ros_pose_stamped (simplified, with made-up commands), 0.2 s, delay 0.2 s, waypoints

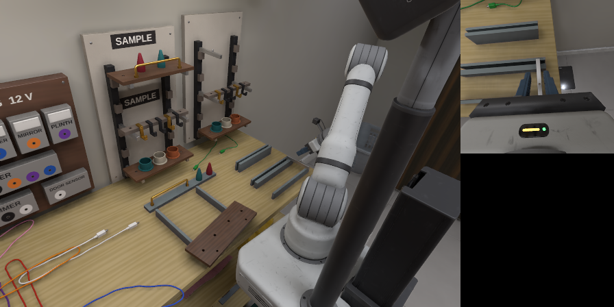R 385 -423 103, 64 5 -77, 8 -100 0, 26. Base. Camera -169 586 793, 59 -59 -55, -67 -74 8
pose: {position: {x: 0.3853, y: -0.4232, z: 0.1029}, orientation: {x: -0.939, y: -0.039, z: -0.341, w: 0.012}}
gripper: {position: 0.0259}
base: {forward: 0.0000, left: 0.0000, turn_left: 0.000}

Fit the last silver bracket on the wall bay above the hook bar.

pose: {position: {x: 0.3814, y: -0.4262, z: 0.0853}, orientation: {x: -0.939, y: -0.040, z: -0.340, w: 0.011}}
base: {forward: 0.0003, left: 0.0000, turn_left: 0.000}
